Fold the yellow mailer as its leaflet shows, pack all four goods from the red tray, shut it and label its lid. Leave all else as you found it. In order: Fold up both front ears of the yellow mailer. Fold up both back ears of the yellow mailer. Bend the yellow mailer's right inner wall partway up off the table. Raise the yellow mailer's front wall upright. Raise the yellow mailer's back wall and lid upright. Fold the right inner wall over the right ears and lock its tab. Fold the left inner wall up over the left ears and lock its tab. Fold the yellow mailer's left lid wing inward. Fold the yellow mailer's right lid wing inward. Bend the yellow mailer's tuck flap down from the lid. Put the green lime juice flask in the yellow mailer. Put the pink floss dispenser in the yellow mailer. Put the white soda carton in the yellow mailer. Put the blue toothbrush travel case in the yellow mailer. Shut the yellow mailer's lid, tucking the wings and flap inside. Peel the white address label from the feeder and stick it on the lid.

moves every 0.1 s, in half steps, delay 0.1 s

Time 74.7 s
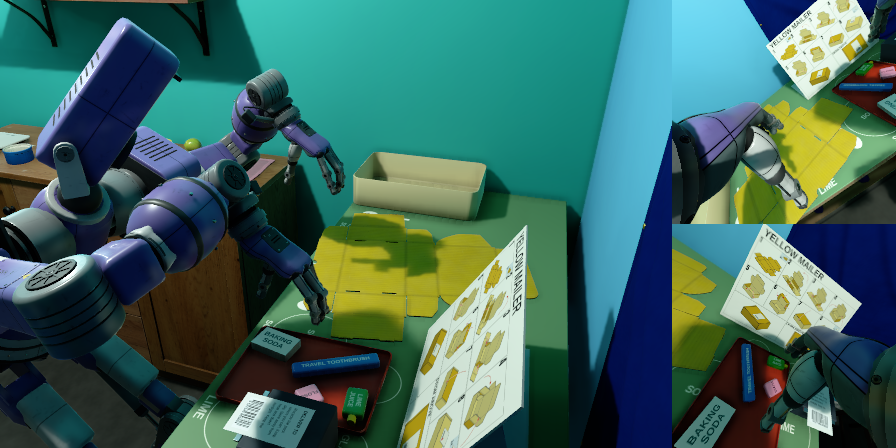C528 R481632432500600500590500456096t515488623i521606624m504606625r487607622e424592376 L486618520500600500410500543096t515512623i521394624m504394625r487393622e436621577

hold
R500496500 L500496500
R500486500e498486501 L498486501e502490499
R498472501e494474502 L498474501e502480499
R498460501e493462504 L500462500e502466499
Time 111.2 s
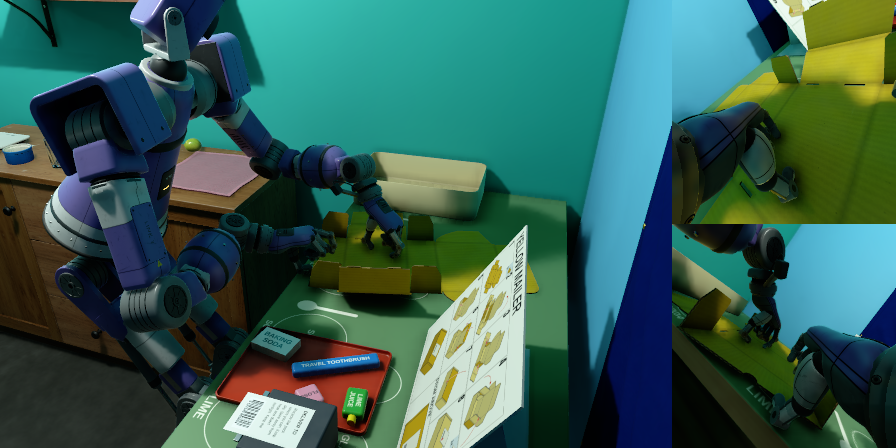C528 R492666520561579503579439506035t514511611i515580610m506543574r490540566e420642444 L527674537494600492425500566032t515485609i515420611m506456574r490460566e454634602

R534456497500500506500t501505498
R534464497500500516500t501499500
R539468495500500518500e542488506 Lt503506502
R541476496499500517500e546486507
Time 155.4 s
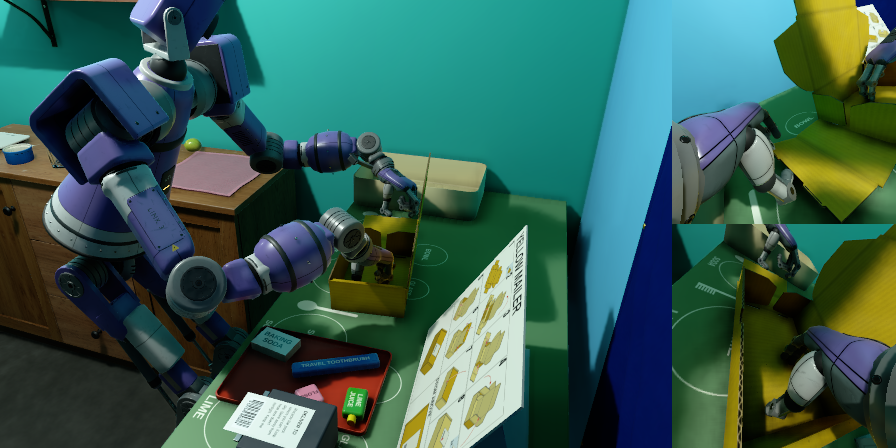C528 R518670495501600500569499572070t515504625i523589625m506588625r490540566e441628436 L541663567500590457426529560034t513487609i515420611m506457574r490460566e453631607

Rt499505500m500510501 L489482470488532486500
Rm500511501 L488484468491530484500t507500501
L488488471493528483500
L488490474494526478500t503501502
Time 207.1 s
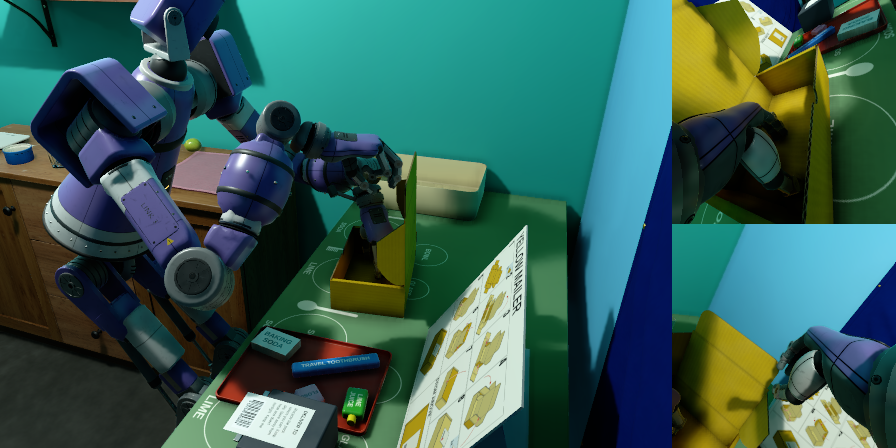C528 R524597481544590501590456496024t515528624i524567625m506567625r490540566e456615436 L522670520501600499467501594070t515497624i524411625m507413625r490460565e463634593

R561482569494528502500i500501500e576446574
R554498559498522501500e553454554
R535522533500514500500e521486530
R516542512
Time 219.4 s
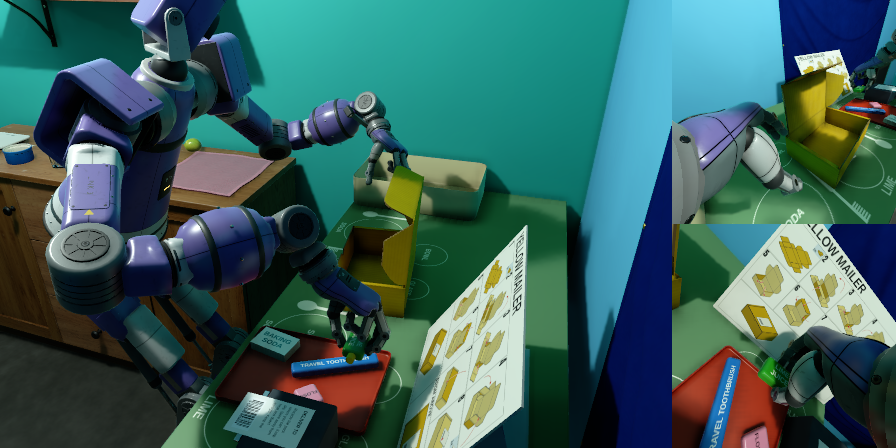C528 R508648424497599486597500476032t516524624i524571625m506570625r490543555e419594399 L529634560478585452427518566070t515496624i524411626m507410625r490460566e456624614

R495496561500470500500
R494496575500464500500e510498502
R492494576500462500500
R494492578502462499500
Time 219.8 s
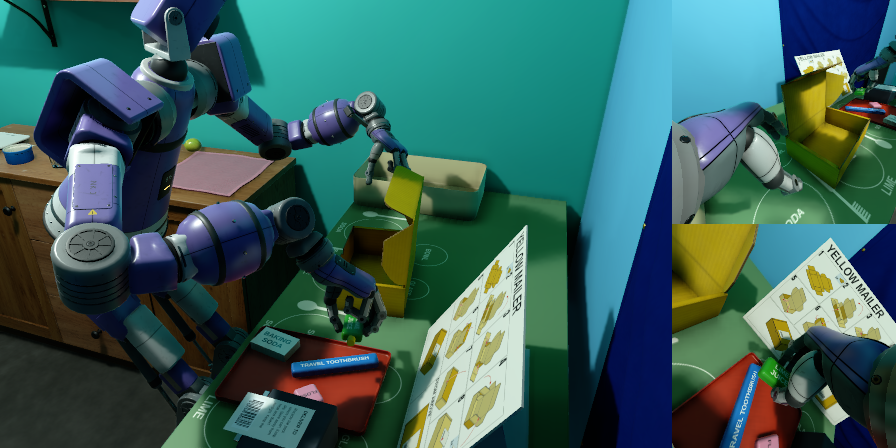C528 R507646438500599485600500501032t515524624i524571625m506570625r490543555e421594400 L529634560478585452427518566070t515496624i524411626m507410625r490460566e456624614

R492496579503462500500
R492496576501462502500
R494494575500464500500
R497496575500464500500
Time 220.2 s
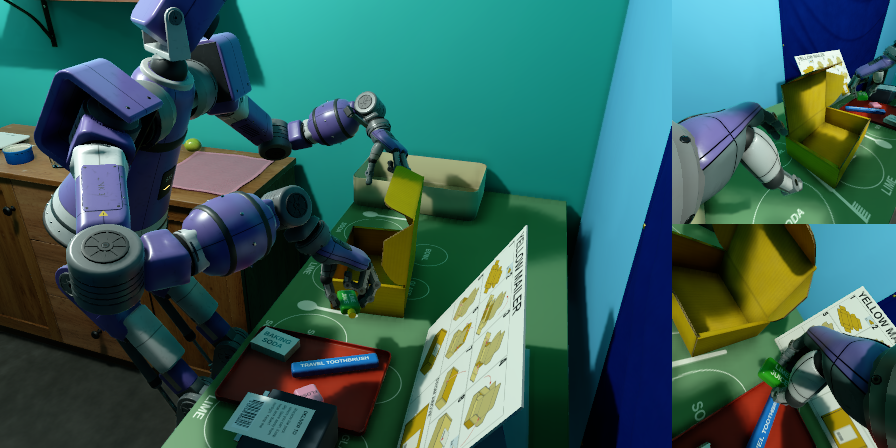C528 R505645455504599487596500529032t515524624i524571625m506570625r490543555e425596402 L529634560478585452427518566070t515496624i524411626m507410625r490460566e456624614

R501496577500462500500m500494498
R504496574500462500500e539502517
R507498571501462502500
R510498571501462502500
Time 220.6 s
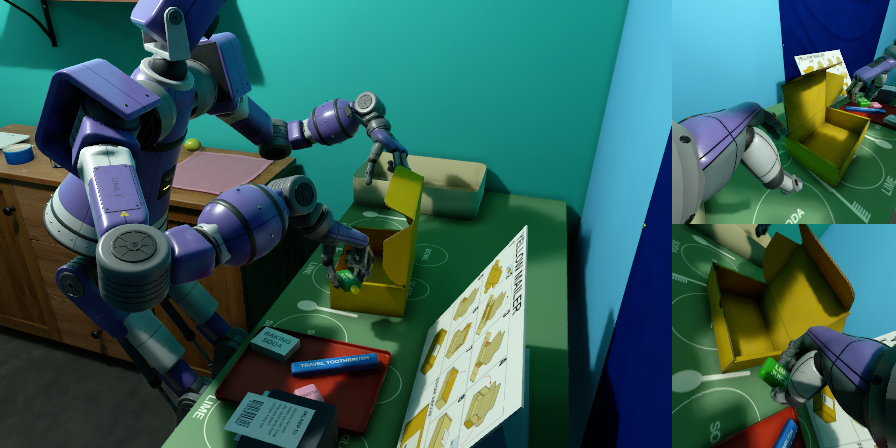C528 R506645471507599488583500555032t515524624i524571625m506570625r490543555e434597406 L529634560478585452427518566070t515496624i524411626m507410625r490460566e456624613

R512498572502462499500
R517498571502464499500
R517500571500464500500
R520500571500462500500
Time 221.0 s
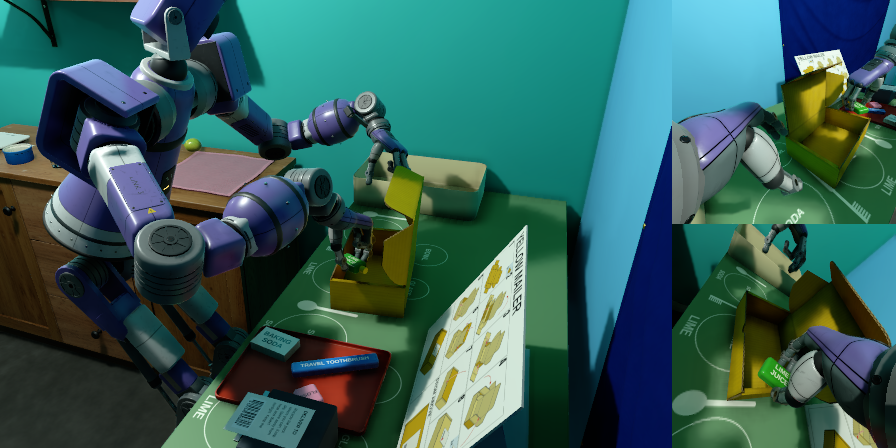C528 R509645487511599491565500576032t515524624i524571625m506570625r490543555e444599413 L529634560478585452427518566070t515496624i524411626m507410625r490460566e456624613

R522500571500462500500
R523500568500464500500
R523502568502462499500e551494546
R524510570502462499500
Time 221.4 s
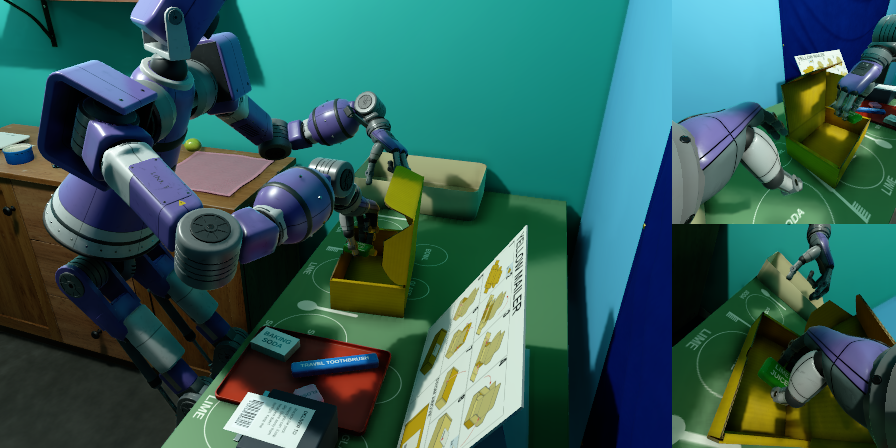C528 R514645502513599494540500591032t515524624i524571625m506570625r490543555e456599423 L529634560478585452427518566070t515496624i524411626m507410625r490460566e456624614

R521524567500464500500
R516556545500476500500
R507586523500488500500
R501586507
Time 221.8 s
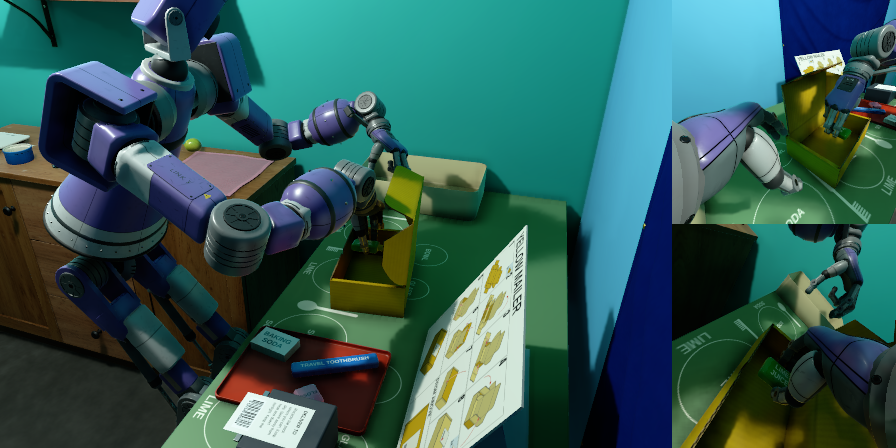C528 R518657513513599496522501597032t515524624i524571625m506570625r490543555e461604434 L529634560478585452427518566070t515496624i524411626m507410625r490460566e456624614

R500566500502500499500
R499552498t500511498i499494498
R499540498
R500522500
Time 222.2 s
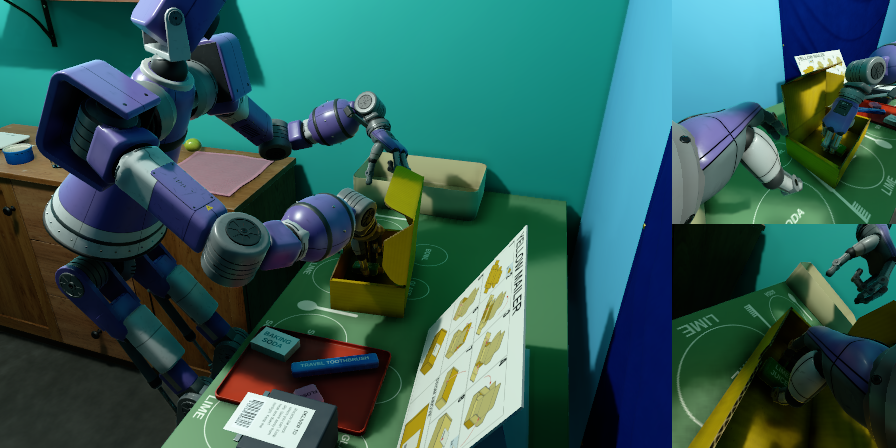C528 R517668513513599497522500598032t515523624i524570625m506570625r490543555e459610436 L529634560478585452427518566070t515496624i524411626m507410625r490460566e456624614

R502506499
hold
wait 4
R500500497t501513498
hold
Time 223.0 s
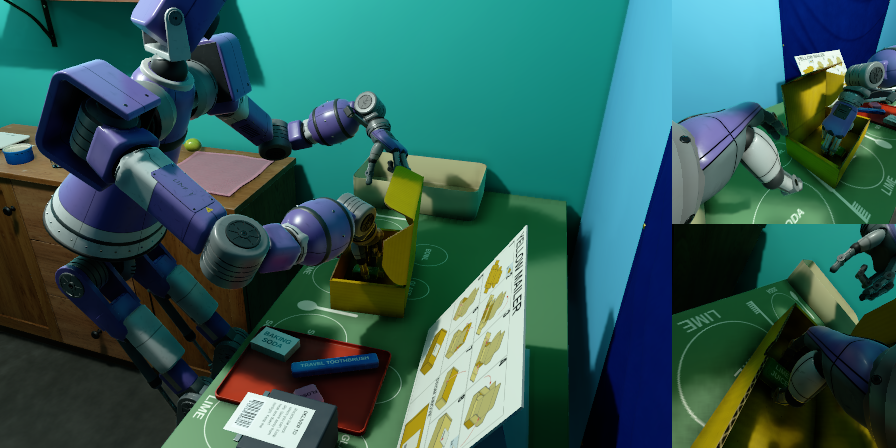C528 R518669513514599497522500597032t515523624i524570625m506569624r490543555e459610436 L529634560478585452427518566070t515496624i524411626m507410625r490460566e456624614

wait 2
Rt501509498i499496500m500496499
Rt500503500i500499500m500499500
Rt500499500i500501500m500501500
R500500500t500499500m500501500
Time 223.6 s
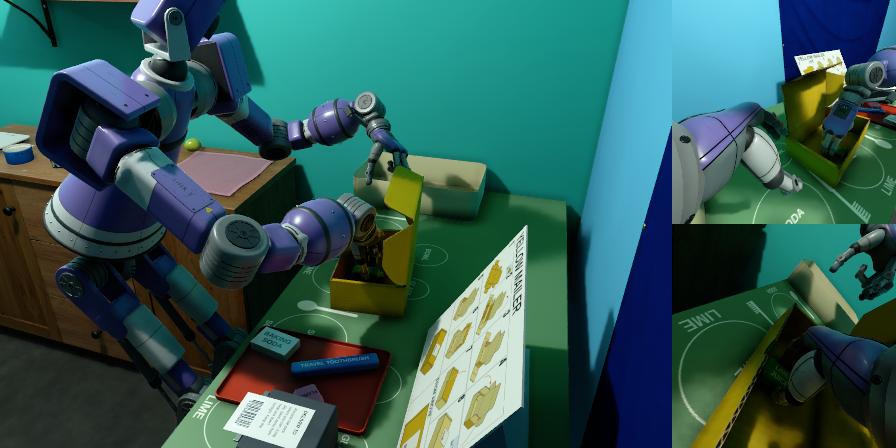C528 R518669512514599497522500597034t515522625i524571625m506570625r490543555e459610436 L529634560478585452427518566070t515496624i524411626m507410625r490460566e456624614

Rt500498500i500502500m500502500
Rt500498500i500502500m500502500
Rt500494500i500506500m500506500r500499502
Rt500491499i500509500m500508500r500499505
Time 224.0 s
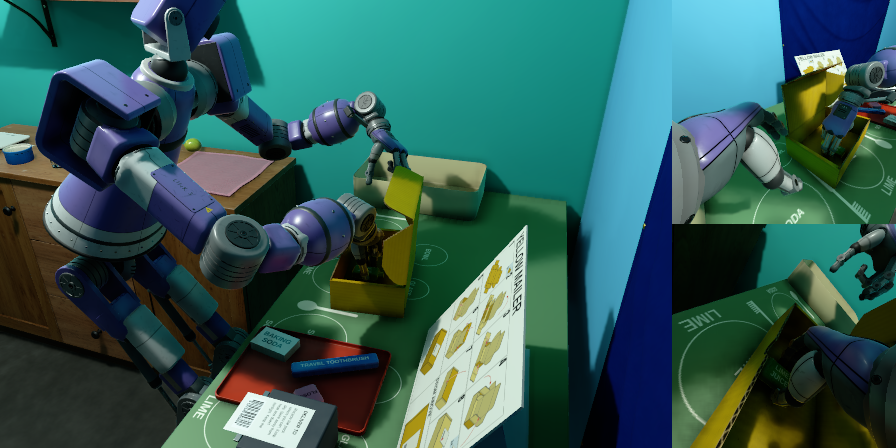C528 R518669512514599497522500597040t515519625i524575625m506574625r490542556e459610436 L529634560478585452427518566070t515496624i524411626m507410625r490460566e456624614

Ri500506500m500507500r500499506
Rt500496500r500499506
Rt500499500r500499505
Ri500501500r500499504
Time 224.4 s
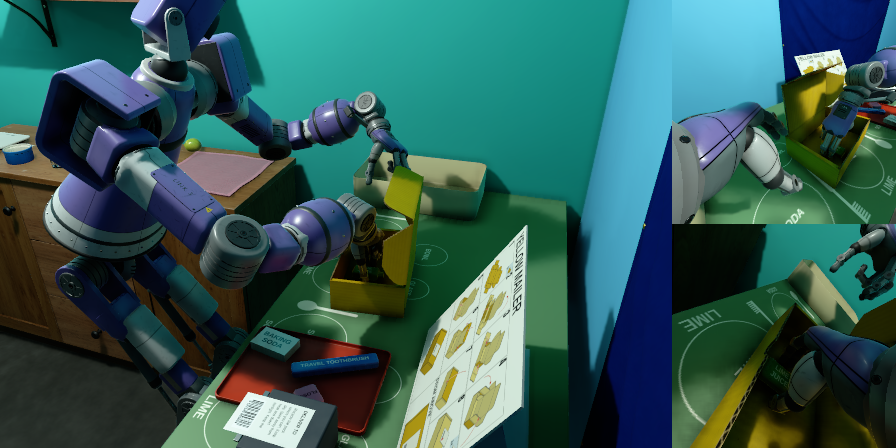C528 R518669512514599497522500597054t515512624i524580625m506581625r490541564e459610436 L529634560478585452427518566070t515496624i524411626m507410625r490460566e456624614

hold
R500498500
R500490500
R500464500e508478491
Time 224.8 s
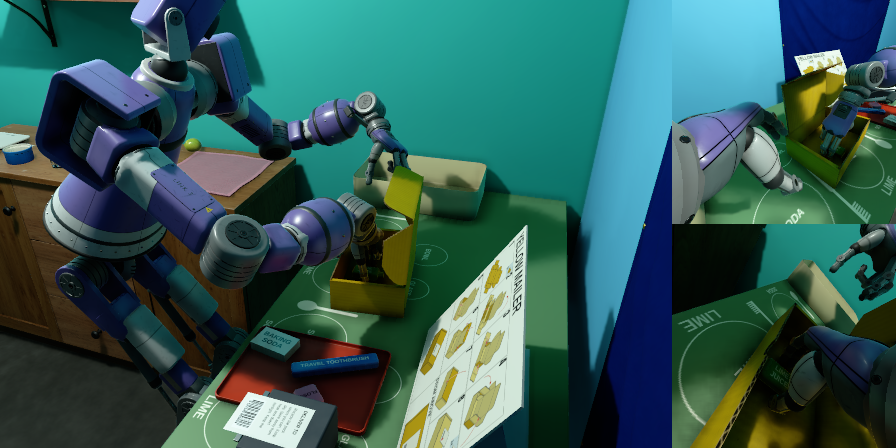C528 R518668513514599497522500597054t515512624i524581625m506581625r490540566e459610436 L529634560478585452427518566070t515496624i524411626m507410625r490460566e456624614

R500436500
R499410498
R496404490501502502500
R488424460501510502500
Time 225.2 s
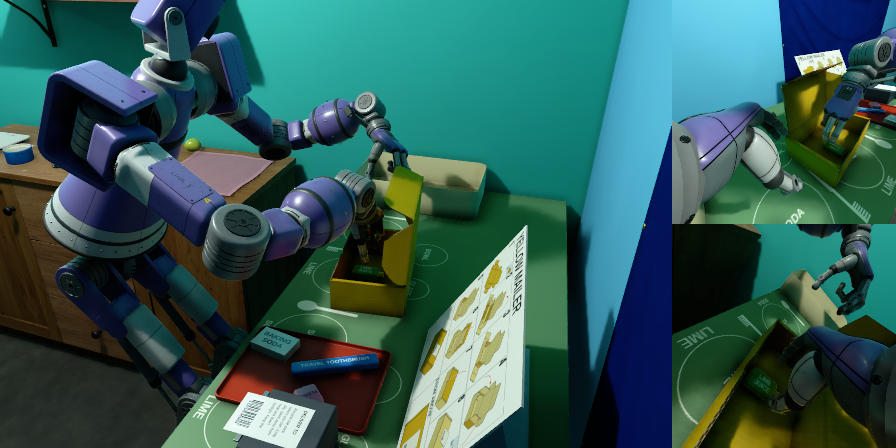C528 R517651512514599497523499597054t515512624i524581625m506581625r490540566e461602431 L529634560478585452427518566070t515496624i524411626m507410625r490460566e456624614

R478450429501520504500
R469476407501526504500e444480424
R467492399503526503500e430484423
R467500396503528503500e421488428
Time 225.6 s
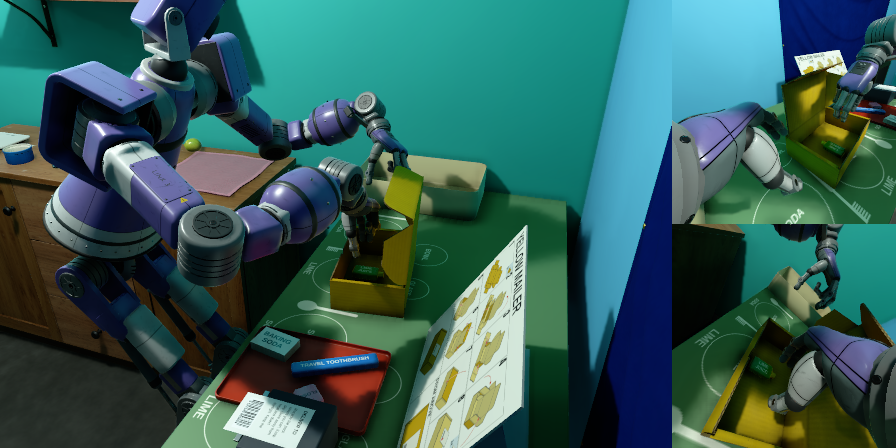C528 R511644493511599497539499592054t515512624i524581625m506581625r490540566e450597416 L529634560478585452427518566070t515496624i524411626m507410625r490460566e456624613

R467504399504528505500e420486437
R467506396502528506500
R468506400502526506500
R470510399503526503500
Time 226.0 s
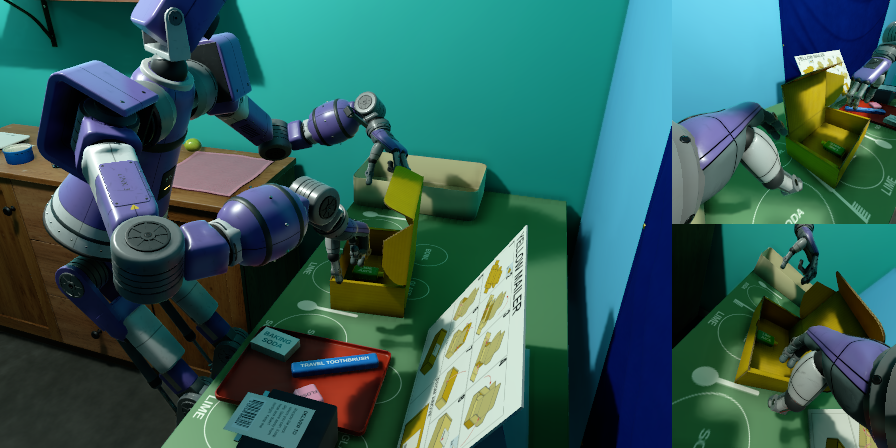C528 R504645471508600497558498582054t515512624i524581625m506581625r490540566e432594404 L529634560478585452427518566070t515496624i524411626m507410625r490460566e456624614

R470512399503528503500
R471514398501528504500
R471516398501528504500
R471518400504528505500
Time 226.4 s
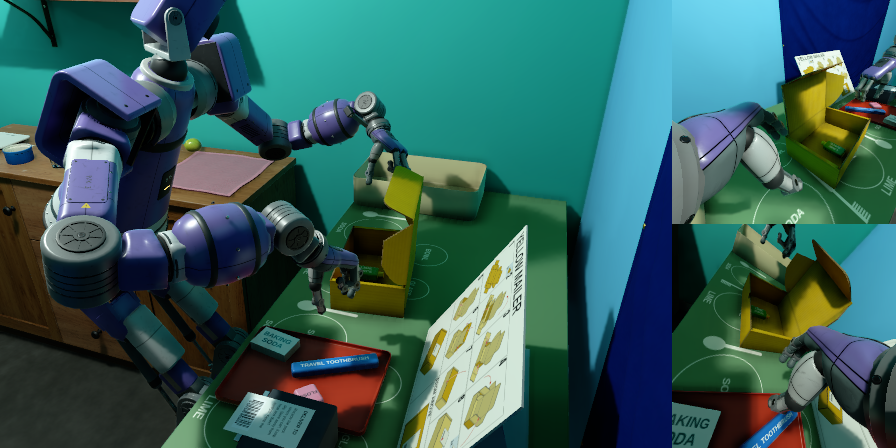C528 R498648449505600498573498568054t515512624i524581625m506581625r490540566e415589397 L529634560478585452427518566070t515496624i524411626m507410625r490460566e456624614

R471518398503528503500
R471518398501526504500
R470518396501526504500
R473516406503526503500
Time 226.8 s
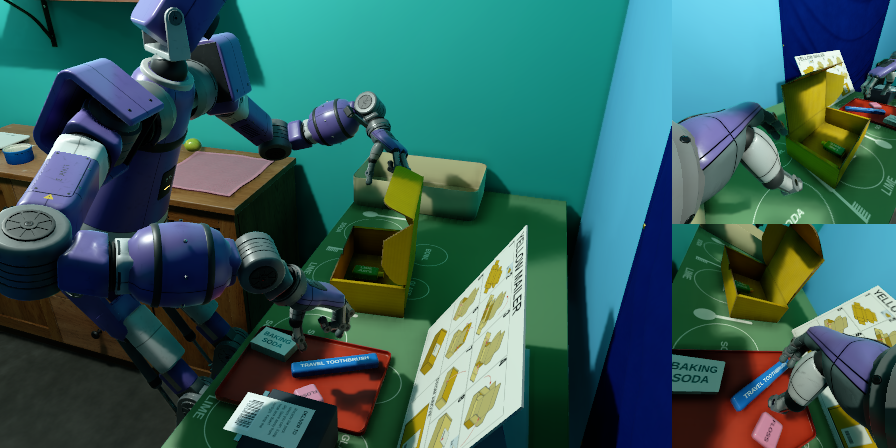C528 R491652427501600499586499552054t515512624i524581625m506581625r490540566e402584395 L529634560478585452427518566070t515496624i524411626m507410625r490460566e456624614

R477514416503524503500
R486510451
R495504486498504501500
hold
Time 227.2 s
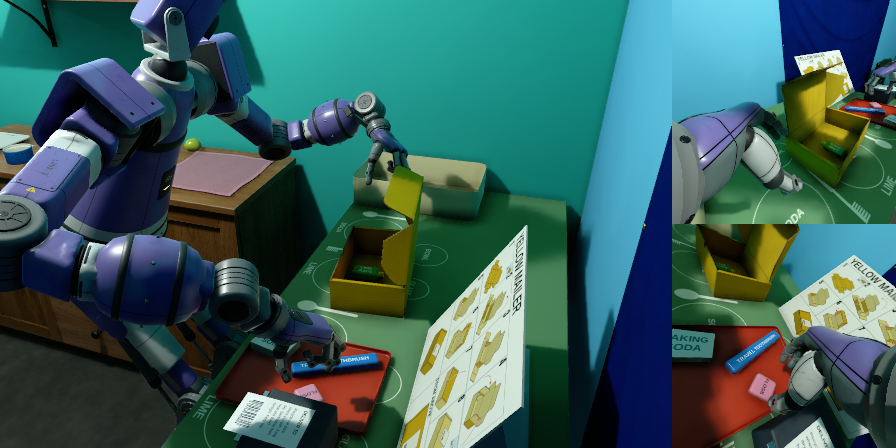C528 R488654415500600500591500542054t515512624i524581625m506581625r490540566e398581394 L529634560478585452427518566070t515496624i524411626m507410625r490460566e456624614

R501500502500500500500
R500500500
hold
hold
hold
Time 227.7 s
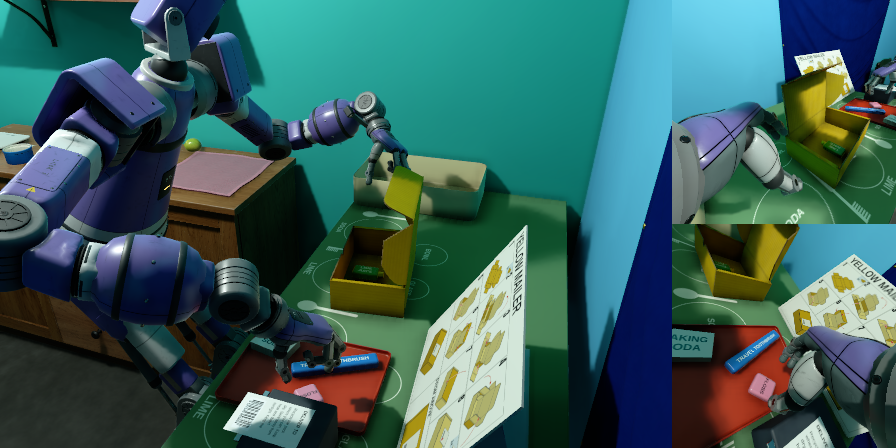C528 R488654415500600500591500542054t515512624i524581625m506581625r490540566e398581394 L529634560478585452427518566070t515496624i524411626m507410625r490460566e456624614

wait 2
Re498508501
Re493520504
hold
Re495520504
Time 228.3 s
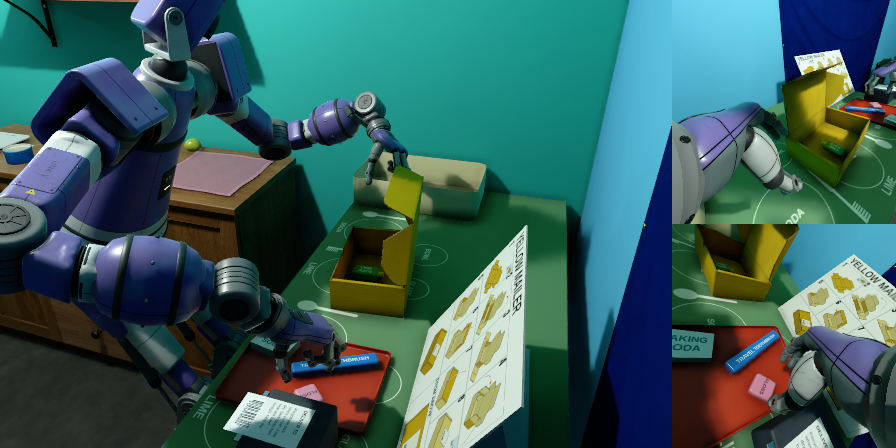C528 R488654415500600500591500542054t515512624i524581625m506581625r490540566e397584395 L529634560478585452427518566070t515496624i524411626m507410625r490460566e456624614

Re494526505
Re492528507
Re494530508
Re492534509
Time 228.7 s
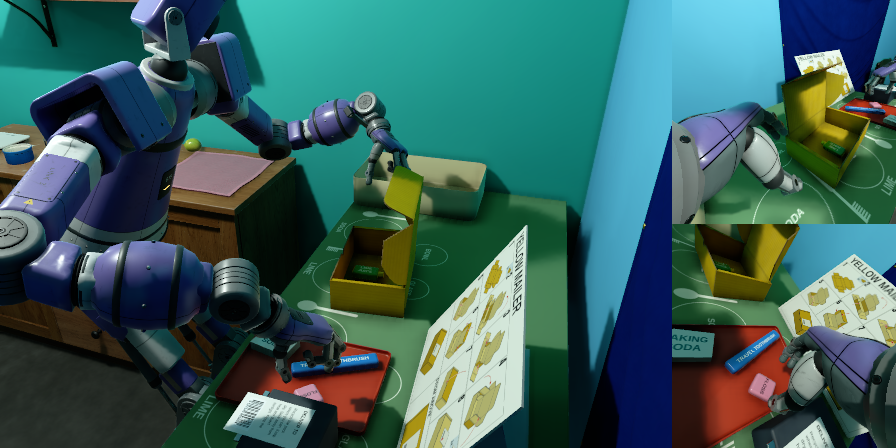C528 R488654415500600500591500542054t515512624i524581625m506581625r490540566e395589396 L529634560478585452427518566070t515496624i524411626m507410625r490460566e456624613

R501500502e492542512
Re493548517
Re494556521
Re496562525
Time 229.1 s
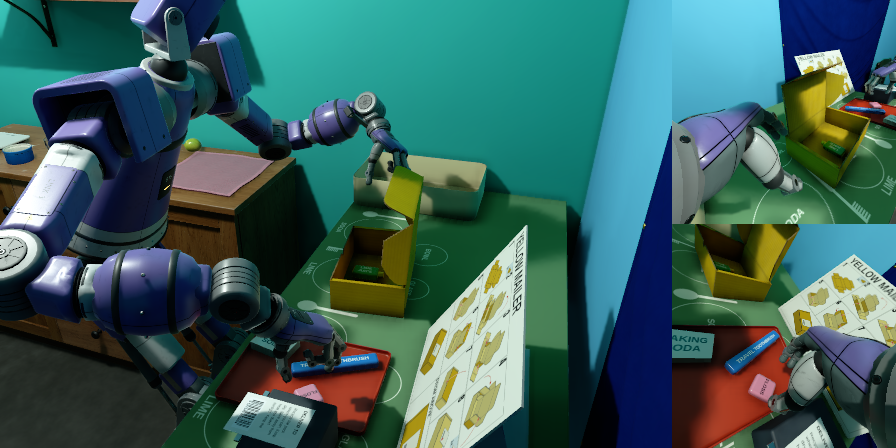C528 R488654416500600501591500542054t515512624i524581625m506581625r490540566e393600400 L529634560478585452427518566070t515496624i524411626m507410625r490460566e456624613

Re498556525
R502500499
hold
hold
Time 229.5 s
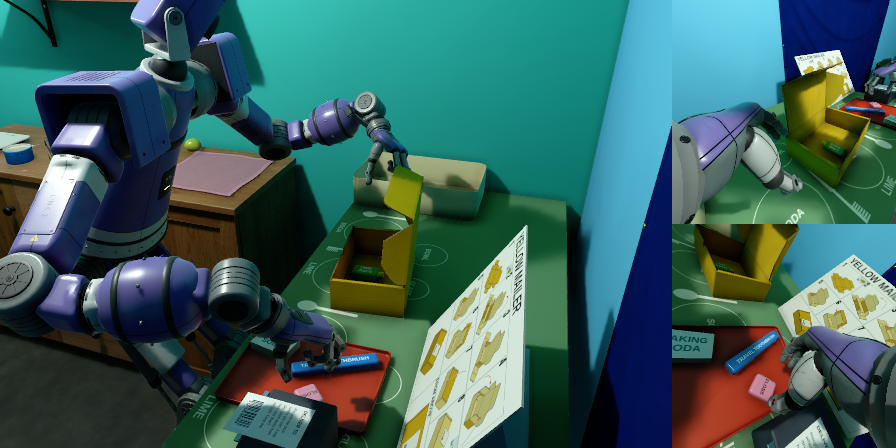C528 R488654415500600501591500542054t515512624i524581625m506581625r490540566e393607403 L529634560478585452427518566070t515496624i524411626m507410625r490460566e456624614

hold
R498522501
R497546503
R497554503
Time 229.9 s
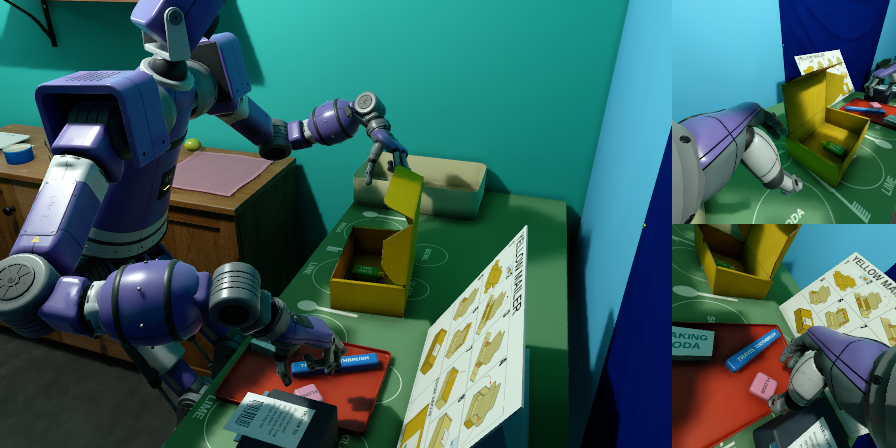C528 R488659416500600501591500542054t515512624i524581625m506581625r490540566e393609404 L529634560478585452427518566070t515496624i524411626m507410625r490460566e456624614

R498550501
R498544501
R498538501
R500524500
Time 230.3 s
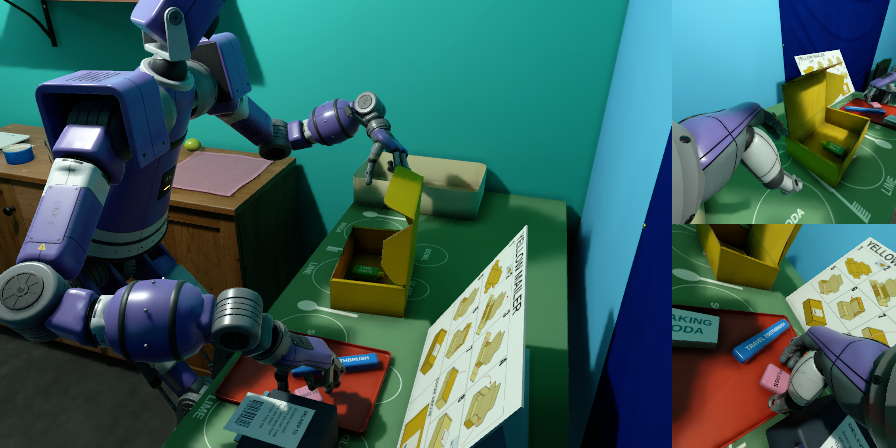C528 R487668416500600501591500542054t515512624i524581625m506581625r490540566e393613407 L529634560478585452427518566070t515496624i524411626m507410625r490460566e456624614

hold
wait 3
Rt500503500i500497500m500498500
Rt500509500i500492500m500492500
Rt500512500i500488500m500489500
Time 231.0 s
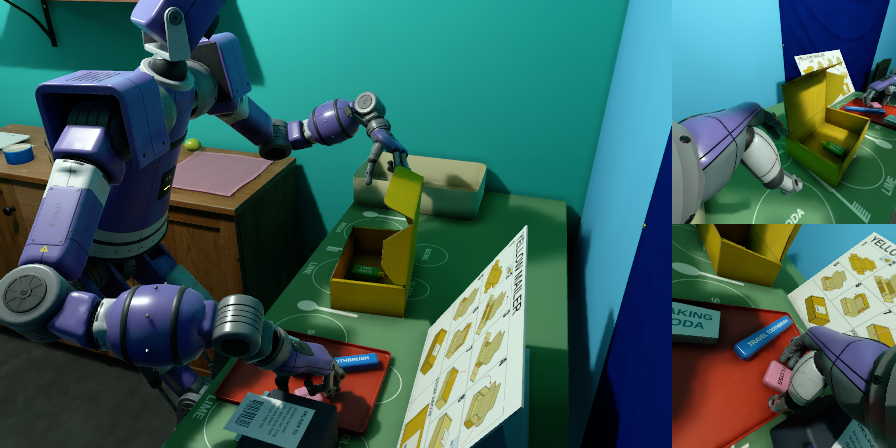C528 R487669416500600500591500542051t515514624i524580625m506579625r490540566e393614407 L529634560478585452427518566070t515496624i524411626m507410625r490460566e456624614

Rt500511500i500489500m500490500
Rt500502500i500499500m500501500
Rt501508498i499499499m500499499r500500498
R500500500t502514497i499497499m500497498r500500497
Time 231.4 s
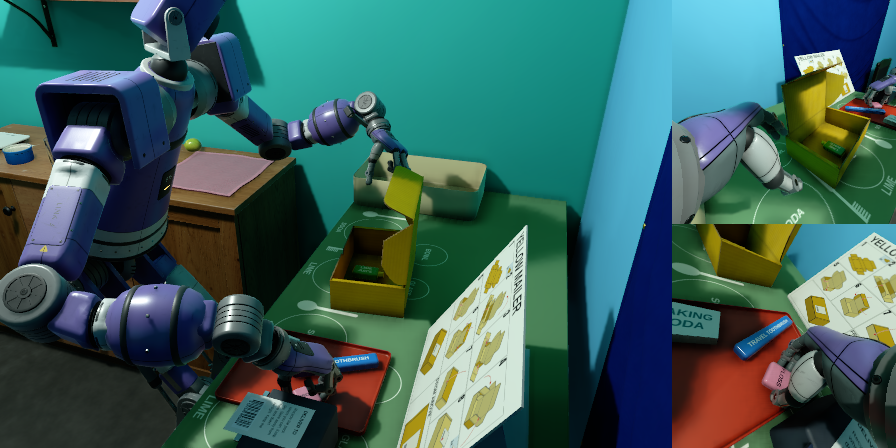C528 R487669416500600500591500542038t515520625i524572625m506573625r490540566e393614407 L529634560478585452427518566070t515496624i524411626m507410625r490460566e456624614

Rt501512497i499495499m500495498r500500497
Rt501512498i500492499m500492498r500500497
Rr500500497
Rr500500497
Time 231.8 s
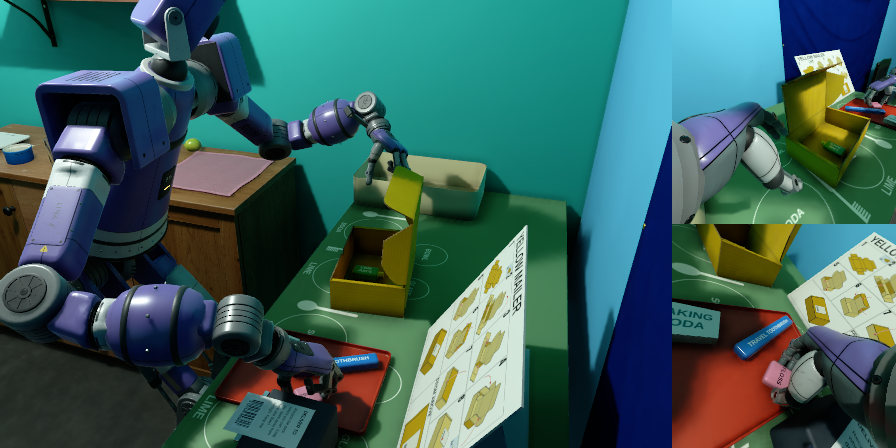C528 R487669416500600500591500542035t515522624i524573625m506572624r490540562e393614407 L529634560478585452427518566070t515496624i524411626m507410625r490460566e456624614

Rr500501497
R500498500
R500484500t501514497m499494499r500501498
R501468502
